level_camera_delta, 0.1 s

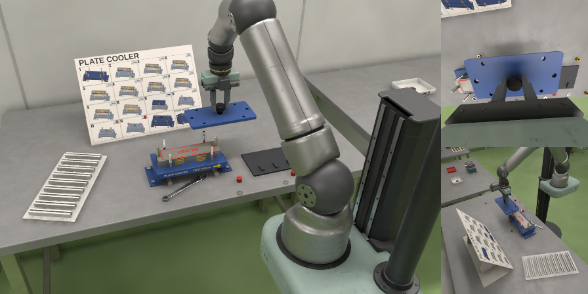R 9 670 1192, 1 100 0, 95 0 32, 31. Camera 856, 1 57 82, 100 -2 0

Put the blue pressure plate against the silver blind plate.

R458487461500500500469
